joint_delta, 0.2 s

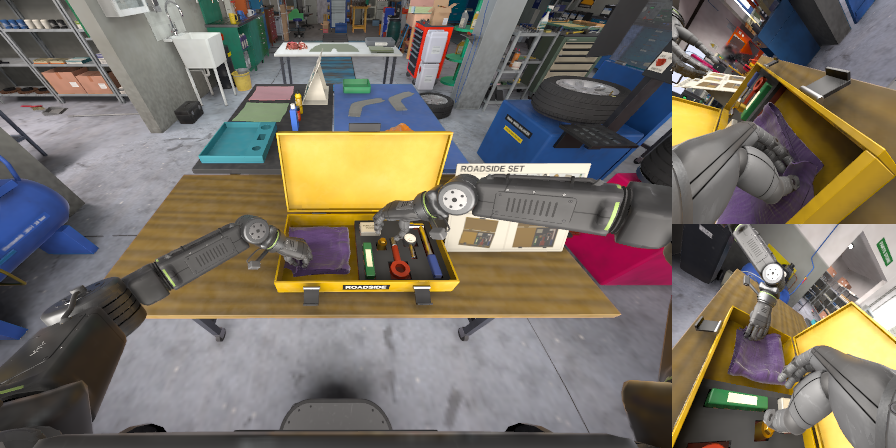R joints 101 53 -118 107 105 -29 -19, 510 -136 972, 4 8 -100, 47 88 9, 36, tips 13 15 104, 18 64 106, 4 64 105, -10 64 102, -23 66 91. L joints 48 40 -67 87 86 -55 -60, 509 111 826, 13 0 -99, 0 100 0, 12, tips 13 -26 104, 18 -51 106, 3 -51 105, -12 -51 103, -25 -53 93. Torso joints 753. Base. Head 0 48. Camera 133 0 1422, 67 0 -74, 0 -100 0

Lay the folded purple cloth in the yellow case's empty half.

Rt500500500i500500499m499499500l499500500 L501501500502499499502523t499511501i500487499m500488500r501488499l502489498 B500500500
